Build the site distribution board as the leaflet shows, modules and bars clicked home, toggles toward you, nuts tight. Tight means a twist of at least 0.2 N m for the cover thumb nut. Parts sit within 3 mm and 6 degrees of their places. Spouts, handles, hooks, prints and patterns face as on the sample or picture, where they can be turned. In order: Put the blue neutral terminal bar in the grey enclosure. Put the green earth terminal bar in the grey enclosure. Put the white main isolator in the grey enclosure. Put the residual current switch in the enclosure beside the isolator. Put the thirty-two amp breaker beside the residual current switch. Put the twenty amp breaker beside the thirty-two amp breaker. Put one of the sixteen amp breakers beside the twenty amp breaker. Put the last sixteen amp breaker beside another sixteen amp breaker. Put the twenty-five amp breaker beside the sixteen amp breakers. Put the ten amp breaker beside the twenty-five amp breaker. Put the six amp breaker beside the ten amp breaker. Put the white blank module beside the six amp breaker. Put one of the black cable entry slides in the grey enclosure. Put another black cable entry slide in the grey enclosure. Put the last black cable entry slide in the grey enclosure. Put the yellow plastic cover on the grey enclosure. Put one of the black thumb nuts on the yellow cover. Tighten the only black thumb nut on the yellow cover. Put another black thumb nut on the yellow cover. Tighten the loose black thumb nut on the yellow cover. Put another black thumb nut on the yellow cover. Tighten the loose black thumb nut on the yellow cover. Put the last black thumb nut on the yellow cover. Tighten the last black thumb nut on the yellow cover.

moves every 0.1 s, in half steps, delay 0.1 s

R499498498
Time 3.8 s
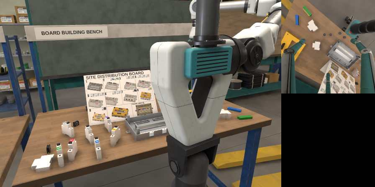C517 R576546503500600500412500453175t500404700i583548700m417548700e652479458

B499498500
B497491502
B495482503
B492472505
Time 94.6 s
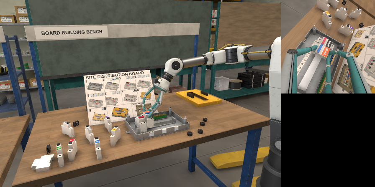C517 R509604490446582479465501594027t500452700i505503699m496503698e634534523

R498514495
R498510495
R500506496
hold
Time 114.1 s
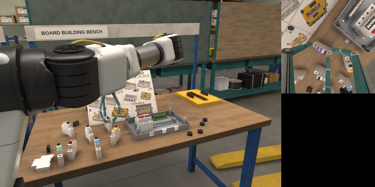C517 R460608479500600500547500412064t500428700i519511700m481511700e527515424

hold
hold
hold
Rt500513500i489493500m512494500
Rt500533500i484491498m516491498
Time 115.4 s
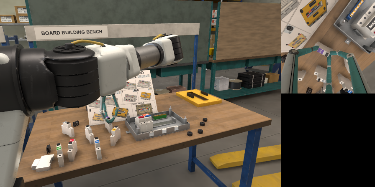C517 R460608479500600500547500412029t500455701i506507700m495507700e527515424

hold
hold
hold
R500486498
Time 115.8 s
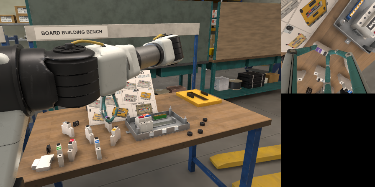C517 R460608479500600500547500412028t500449701i506501699m495501699e527515424

R507472497
R523446498
R543422499500502500500
R569400500500504500500
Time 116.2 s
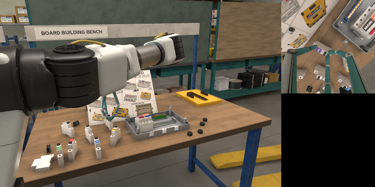C517 R463602479500600500547500412028t500449701i506501699m495501699e529514422

R591388501500506500500
R609384501500506500500
R622388501500508500500e559486437
R634400501500508500500e555490438
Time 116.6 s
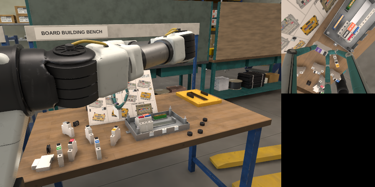C517 R478585480500600500544500410028t500449701i506501699m495501699e538511414

R642414500500508500500
R650432501500508500500
R652450502500508498500
R642476502500508498500
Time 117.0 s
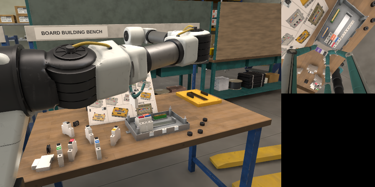C517 R501574481499600500540500408028t500449701i506501699m495501699e546512404

R622506501500508498500
R587552499
R557588498
R531612497500502498500
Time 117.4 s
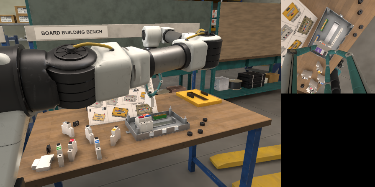C517 R518579481499600500536500407028t500449701i506501699m495501699e550515398

R513616496
R505596497
R499570496
R499538496
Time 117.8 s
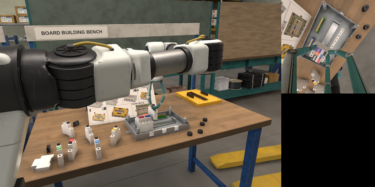C517 R520596482500600500536500407028t500449701i506501699m495501699e551518398

hold
hold
hold
hold
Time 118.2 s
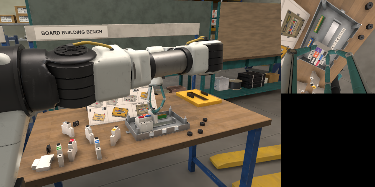C517 R520598481500600500536500407028t500449701i506501699m495501699e551518397

hold
hold
R496494497
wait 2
R497500495502500502500
R497506495
R497516493504500503500
R495522493504498503500
R493524493
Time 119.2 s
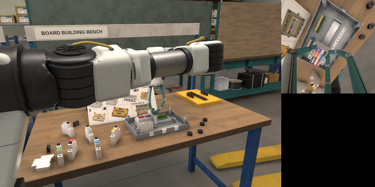C517 R519600481499600501536501407028t500449701i506501699m495501699e552519397

R493522493502500502500
R493520495
R493516495
R495512495
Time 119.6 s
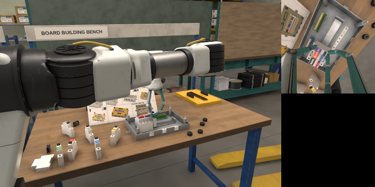C517 R518604481498600502536502407028t500449701i506501699m495501699e552520396

R496508497
hold
R498500498
hold
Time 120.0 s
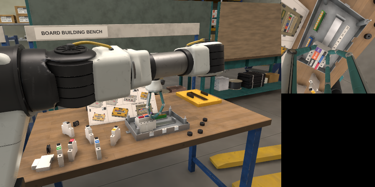C517 R518606481498600502536502407028t500449701i506501698m495501699e552520396

hold
R499498496
R499500496
R499506496
R498512498
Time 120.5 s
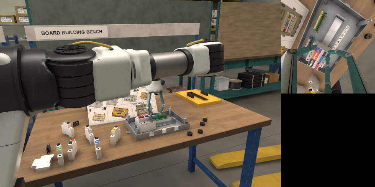C517 R518606481498600502536502407028t500449701i506501698m495501699e552520396

R498518498
R498524498
R500528498500498500500
R500530498i497502500m502502500
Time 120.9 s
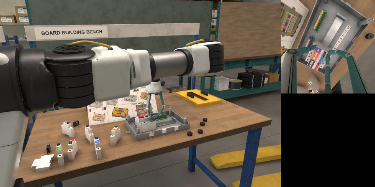C517 R518608481497600503536504407027t500448701i505500697m496500697e552520396

R501530496i496504500m502504500
Ri495503500m503502500
R504518490i493492499m504491499
R502510488i491484498m505484498
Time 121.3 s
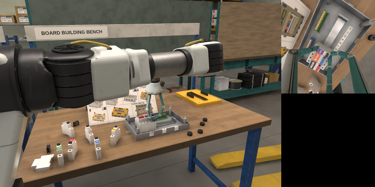C517 R517608482497600504537505407030t500457700i505510699m496510699e552520397

R502500490i489477496m507477496
R499492492
R499488494
hold
